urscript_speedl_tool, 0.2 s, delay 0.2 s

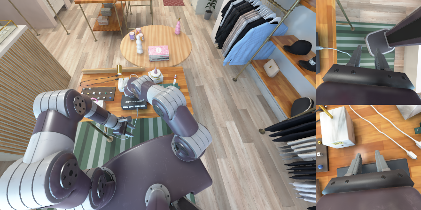R -195 796 594, -5 82 57, 100 0 8, 40. L -161 730 240, 48 88 -4, -9 0 -100, 40. Base. Camera 1669, 0 86 51, 100 0 0

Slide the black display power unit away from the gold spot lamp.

speedl(in_tool([0.000, 0.000, 0.000, 0.00, 0.00, 0.00]), a=5) # right
rq_move(147) # right
speedl(in_tool([0.000, 0.000, 0.000, 0.00, 0.00, 0.00]), a=5) # left
rq_move(147) # left
set_base([0.000, 0.000, 0.00])
